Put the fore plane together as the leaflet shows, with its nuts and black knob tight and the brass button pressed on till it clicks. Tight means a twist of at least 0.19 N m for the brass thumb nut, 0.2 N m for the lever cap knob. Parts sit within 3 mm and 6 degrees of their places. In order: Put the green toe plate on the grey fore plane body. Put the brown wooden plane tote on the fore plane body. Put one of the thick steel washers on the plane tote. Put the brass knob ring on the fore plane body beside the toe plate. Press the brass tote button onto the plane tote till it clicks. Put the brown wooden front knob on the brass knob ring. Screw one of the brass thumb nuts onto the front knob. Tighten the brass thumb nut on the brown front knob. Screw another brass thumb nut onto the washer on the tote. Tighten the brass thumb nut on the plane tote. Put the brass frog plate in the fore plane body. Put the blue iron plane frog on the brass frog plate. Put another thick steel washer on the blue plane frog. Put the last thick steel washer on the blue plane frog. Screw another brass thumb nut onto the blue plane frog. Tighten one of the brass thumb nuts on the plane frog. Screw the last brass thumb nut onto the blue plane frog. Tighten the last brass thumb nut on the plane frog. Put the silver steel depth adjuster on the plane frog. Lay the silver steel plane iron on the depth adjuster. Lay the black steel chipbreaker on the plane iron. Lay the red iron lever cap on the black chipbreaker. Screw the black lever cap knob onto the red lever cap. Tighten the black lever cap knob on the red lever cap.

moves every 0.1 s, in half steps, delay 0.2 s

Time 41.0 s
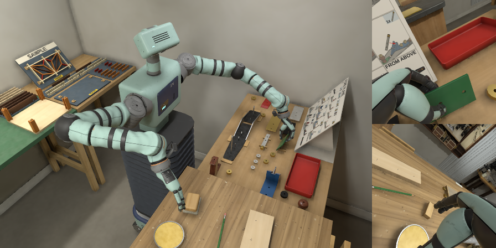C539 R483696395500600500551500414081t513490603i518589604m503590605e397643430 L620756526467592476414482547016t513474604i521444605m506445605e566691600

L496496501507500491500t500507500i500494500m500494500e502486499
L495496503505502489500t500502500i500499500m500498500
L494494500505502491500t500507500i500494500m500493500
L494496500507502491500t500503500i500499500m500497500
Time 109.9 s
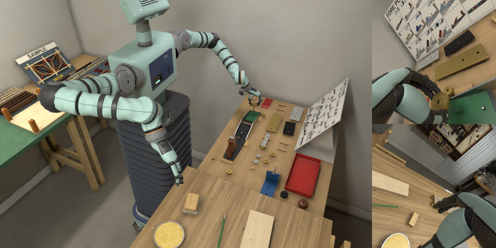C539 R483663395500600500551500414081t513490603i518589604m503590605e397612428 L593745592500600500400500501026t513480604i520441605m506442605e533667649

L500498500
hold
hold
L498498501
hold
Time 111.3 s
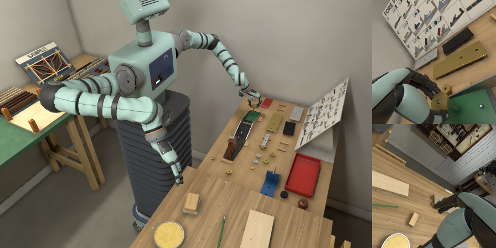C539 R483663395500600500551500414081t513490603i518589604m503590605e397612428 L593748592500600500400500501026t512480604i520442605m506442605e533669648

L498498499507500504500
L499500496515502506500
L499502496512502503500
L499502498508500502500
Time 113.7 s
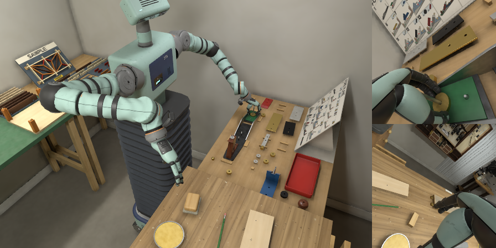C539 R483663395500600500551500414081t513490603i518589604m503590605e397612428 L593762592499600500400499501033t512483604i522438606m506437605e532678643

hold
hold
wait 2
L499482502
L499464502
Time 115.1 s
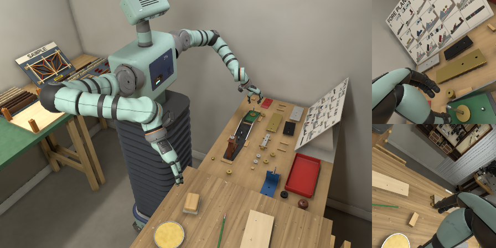C539 R483663395500600500551500414081t513490603i518589604m503590605e397612428 L591736590500600499400500508034t513484605i520438606m506437606e534660651

L420488402500528500500t500499500m500502500e511538474
L419492398500528500500t500497499i500503499m500502499
L418498400499526502500t500500501i500500499m500501500
L418498400499526502500t500500501
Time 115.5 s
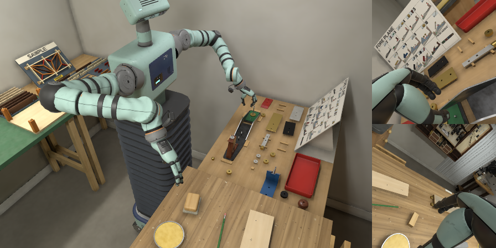C539 R482664395500600500551500414081t513490603i518589604m503590605e397612428 L573732566501600500405501531026t513480604i520442605m505441605e536667646

L418498400500526500500t500501500i500499500
L418498400500528500500e514562427
L418498400500528500500e512556420
L418496400499526502500e506556412
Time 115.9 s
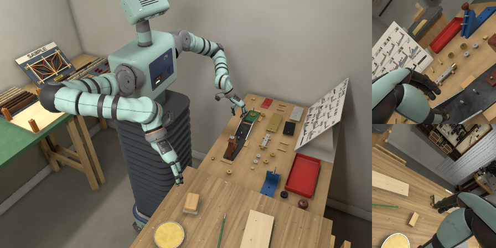C539 R483664395500600500551500414081t513490603i518589604m503590605e397612428 L555733544501600500413500550027t513480604i520441605m505441605e539681632

L418496400498526501500e501550407
L416498401498528499500e496546403
L419502404500528500500e490538402
L422510407500528500500e489528406
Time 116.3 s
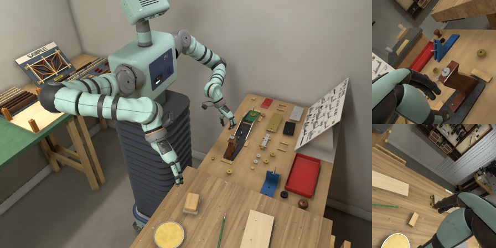C539 R483664395500600500551500414081t513490603i518589604m503590605e397612428 L540733523501600500424500564027t513481604i520441605m505441605e540693611

L436534424498528501500e492516427
L455560446498528501500e494508455
L476570475498524499500e497502482
L493572496498518501500e498500499
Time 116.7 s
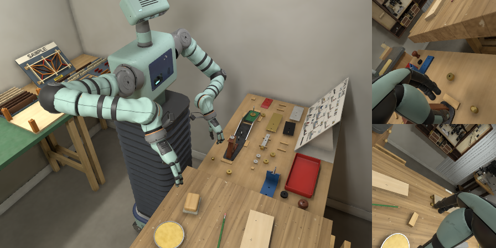C539 R482664395500600500551500414081t513490603i518589604m503590605e397612428 L526741505501600500439500579027t513481604i520441605m505441605e538698594

L501562504498512501500e498502506
L502550507499508502500e497504503
L503536505e498502501
L501520504498502499500
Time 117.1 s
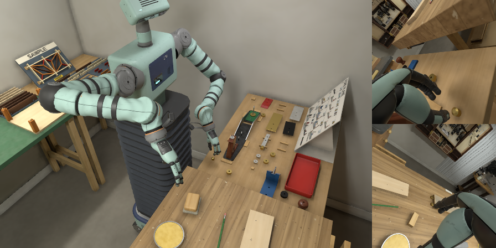C539 R482664395500600500551500414081t513490603i518589604m503590605e397612428 L525756504500600500448500585027t513481604i520441605m505441605e537698594

L499508504
hold
hold
hold
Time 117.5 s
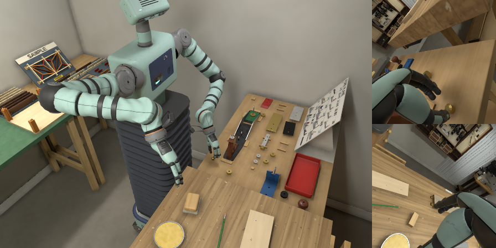C539 R482664395500600500551500414081t513490603i518589604m503590605e397612428 L525758504501600499449501586027t513481604i520441605m505441605e537699594

L501498502
hold
L499506504
L498518506501500502500
L498526506
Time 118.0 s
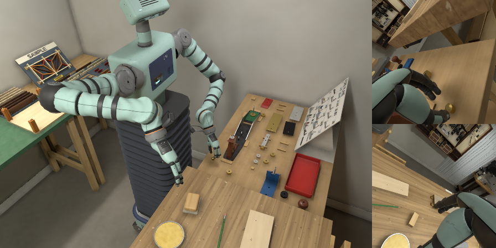C539 R482664395500600500551500414081t513490603i518589604m503590605e397612428 L525759505501600500448501586027t513481604i520441605m505441605e537699594

L499524504
L499516504
L499510502
hold
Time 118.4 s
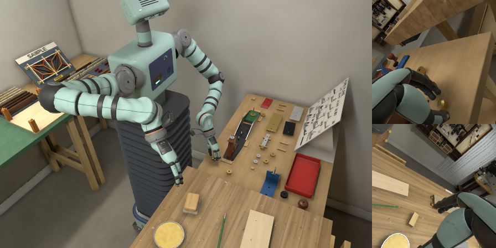C539 R482664395500600500551500414081t513490603i518589604m503590605e397612428 L525764505500600500449500586027t513481604i520441605m505441605e535700594

hold
L499498504t500498500i500501500m500502500
Lt500495500i500504500m500504500
Lm500504500
Lt500496500m500505500
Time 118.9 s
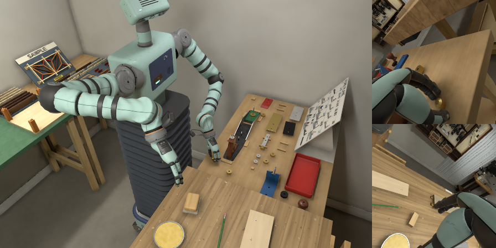C539 R482664395500600500551500414081t513490603i518589604m503590605e397612428 L525765505500600500449500586026t513480604i520442605m505442605e535700594

Lt500496500i500504500m500505500
hold
Lt500497500i500504500m500505500
Lt500496500i500504500m500505500
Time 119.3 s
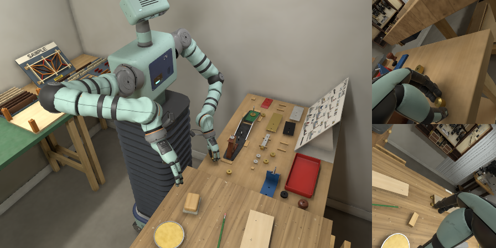C539 R482664395500600500551500414081t513490603i518589604m503590605e397612428 L525765505500600500449500586014t513474604i520447605m505448605e535700594

Li500504500m500505500
Lt500501500i500504500m500499500
Lt500499499i499500500m500501499
Lt500493498i499501499m500503498
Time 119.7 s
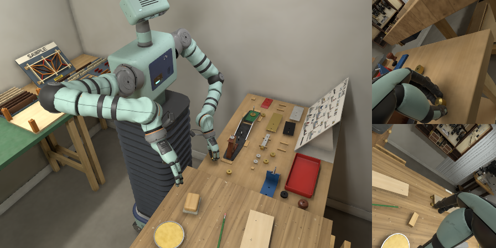C539 R482664395500600500551500414081t513490603i518589604m503590605e397612428 L525765505500600500449500586010t513473605i520450605m506451606e535700594

Lt501487497i499503499m499506498
Lt501490497m499505498
Li500504499
Lt500493498i499505498
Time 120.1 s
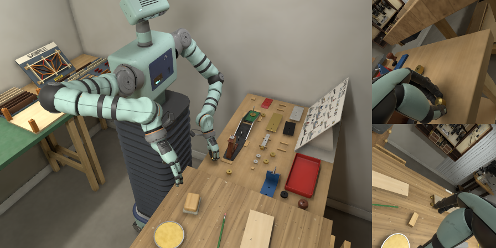C539 R482664395500600500551500414081t513490603i518589604m503590605e397612428 L525765505500600500449500586007t513470604i520449605m505452605e535700594

hold
hold
hold
hold
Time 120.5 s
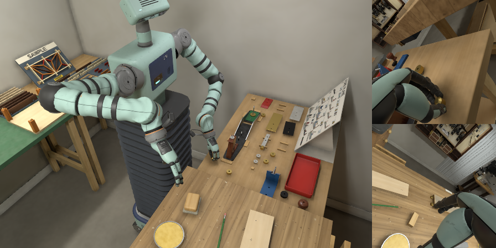C539 R482664395500600500551500414081t513490603i518589604m503590605e397612428 L525765505500600500449500586007t513471604i520450605m505452605e535700594

L501496504
hold
hold
hold
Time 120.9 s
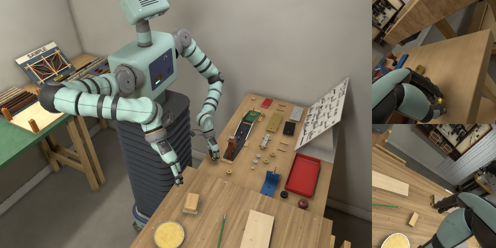C539 R482664395500600500551500414081t513490603i518589604m503590605e397612428 L525765505500600500449500586007t513471604i520450605m505452605e535700594

L499486502
L499474502
L501468504500498500500
L503464505500496500500e510492503
L503456503500494500500e512490501
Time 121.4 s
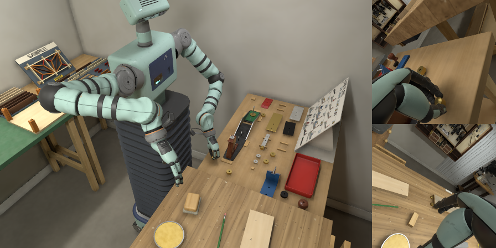C539 R482664395500600500551500414081t513490603i518589604m503590605e397612428 L525761505500600500448500585007t513471604i520450605m505452605e536699595

L505444505500492500500e512492503
L508426508500488500500e510490507
L514408510500484500500t500490497i499505499e511490505
L528398518500482500500t501489496i499506498m500505498e516484509
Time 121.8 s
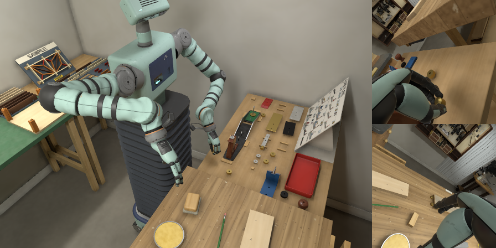C539 R482664395500600500551500414081t513490603i518589604m503590605e397612428 L526751506499600500444500583007t513471604i520450605m505452605e538697596

L547404532500478500500t501488496e522478519
L570430545501476498500i499507497m500506498
L590464557501478498500
L593502560500478500500
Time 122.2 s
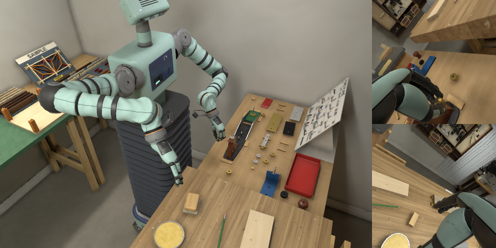C539 R482664395501600500551500414081t513490603i518589604m503590605e397612428 L537729513500600500430500572006t513470604i520450605m505452605e543692601

L584534555500478500500
L561560540501480498500
L537574525501482498500e484514512
L519574514501486498500
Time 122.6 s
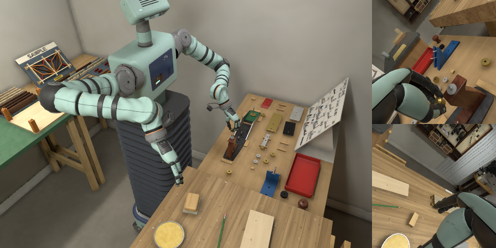C539 R483664395500600500551500414081t513490603i518589604m503590605e397612428 L553734523499600500421500561006t513470604i520451605m505453605e543689613

L510566509501490498500
L505552505500492500500
L501542504
L501528504498498499500
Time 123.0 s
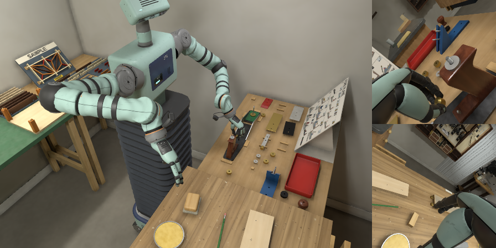C539 R482664395500600500551500414081t513490603i518589604m503590605e397612428 L558751526500600500415499552006t513470604i520451605m505453605e539694612

L499516504t501490497i499506499m500505498
L499506504t500493498i499505499m500504498
hold
hold
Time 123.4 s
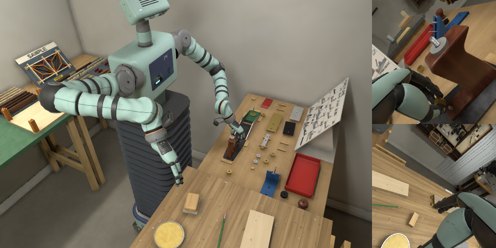C539 R482664395500600500551500414081t513490603i518589604m503590605e397612428 L558756526500600500414500551006t512470604i520451605m505453605e537695612

hold
L491498502
L484500504
L489502503
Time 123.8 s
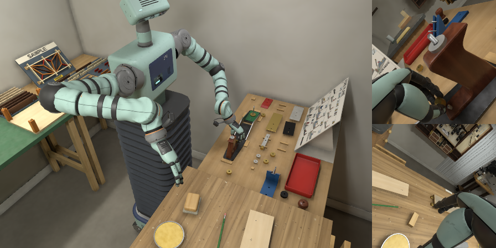C539 R483664395500600500551500414081t513490603i518589604m503590605e397612428 L558756526500600500414500551007t512471604i520451605m505453605e537696612

L495502503501500498500
L499502502
L499500502
hold
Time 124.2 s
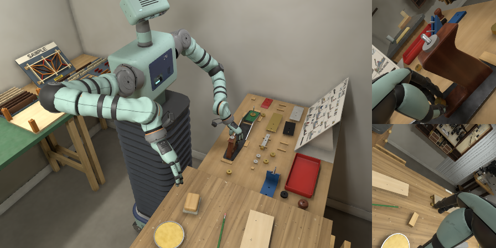C539 R482664395500600500551500414081t513490603i518589604m503590605e397612428 L556757526500600500414500551007t512471604i520451605m505453605e536697612

hold
L499498502499500502500
L499500502
L499502504
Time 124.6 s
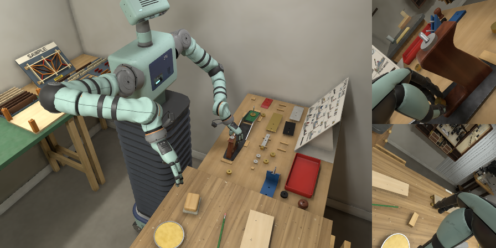C539 R482664395500600500551500414081t513490603i518589604m503590605e397612428 L556757526500600500414500551007t512471604i520451605m505453605e536697612

L497504503
L498506501
L498506501
L497504503t502491497i499506498e503498497
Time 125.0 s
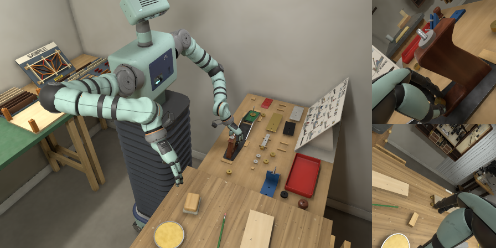C539 R482664395500600500551500414081t513490603i518589604m503590605e397612428 L556759526500600500414500551007t512471604i520451605m505452605e536697611

Lt502489497m500506498
Lt502488496i498507497m500506497
hold
Li498508497m500507497
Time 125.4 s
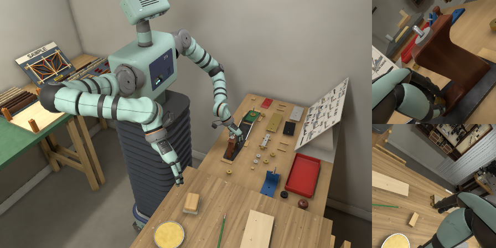C539 R483664395500600500551500414081t513490603i518589604m503590605e397612428 L556759526500600500414500551006t512470604i520451605m505452605e536697611

L498500501t502489496
L498502501
L497504503
L497504503
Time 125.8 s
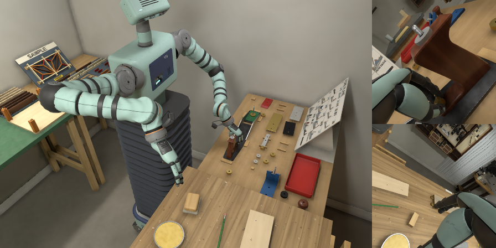C539 R483664395500600500551500414081t513490603i518589604m503590605e397612428 L556760526500600500414500551006t513470604i520450605m505452605e536697611

L498504501
L498506501
hold
hold
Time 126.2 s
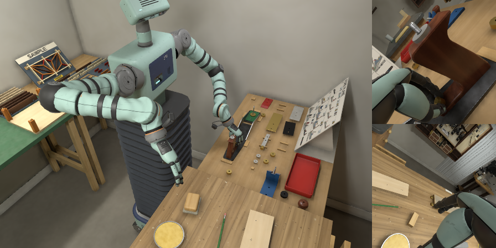C539 R482664395500600500551500414081t513490603i518589604m503590605e397612428 L556760526500600500414500551006t513470604i520451605m505453605e536697611

L497500503
L499498502
L499496502
L497494503
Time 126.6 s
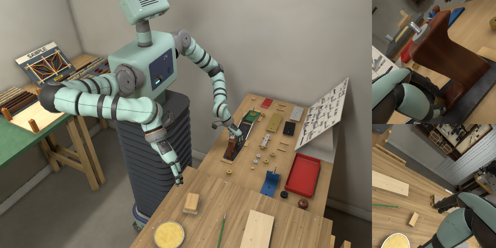C539 R483664395500600500551500414081t513490603i518589604m503590605e397612428 L556760526500600500414500552006t513471604i520451605m505453605e536697611

L497494503t500490497i499506498m500505498
Lt500492498m500504498
Lt500491497m500505497
Lt501489496i498508497m500506497
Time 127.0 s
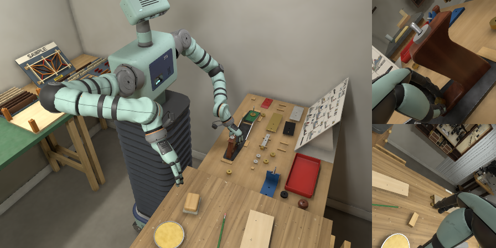C539 R483664395500600500551500414081t513490603i518589604m503590605e397612428 L556760526500600500414500551006t513471604i520451605m505452605e536697611

hold
L499498502
L499500502t500492498i499506498m500505498
Lt500497499i500502499m500501499
Lt500501500i500499500m500499500
Li500498500m500498500
Lt500502500i500498500m500498500
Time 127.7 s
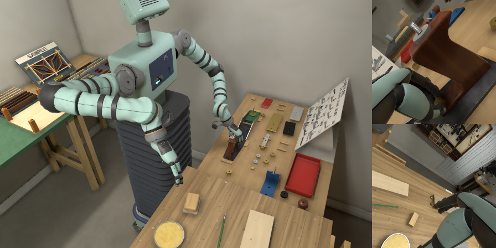C539 R482664395500600500551500414081t513490603i518589604m503590605e397612428 L556760526500600500414500552009t513472604i520450605m505452605e536697611

Lt500502500i500497500m500497500
Lt500506500i500494500m500492500
Li500493500m500490500
Li500493500m500492500
L499498502m500497500
